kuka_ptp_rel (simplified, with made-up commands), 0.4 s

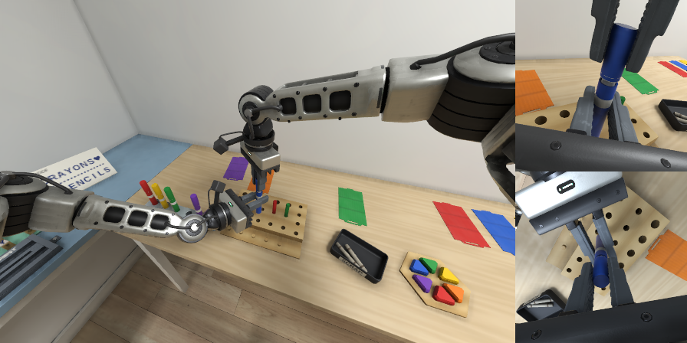R joints 106 4 -110 78 -70 76 -54, 459 31 191, 1 -1 -100, 84 55 0, 18. L joints 72 44 -115 112 -57 -35 -53, 466 23 128, 66 -73 -16, -74 -67 0, 17. Torso joints 432. Base. Head 5 40. Camera 125 7 515, 76 6 -65, 8 -100 0

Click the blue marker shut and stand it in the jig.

R: PTP_REL {A1 -1.43, A2 -0.14, A3 -0.86, A4 0.02, A5 -1.11, A6 -1.35, A7 0.21}
R: GRIP(0.3)
L: PTP_REL {A1 0.37, A2 0.39, A3 0.36, A4 0.81, A5 0.19, A6 -0.17, A7 -0.32}
L: GRIP(0.0)
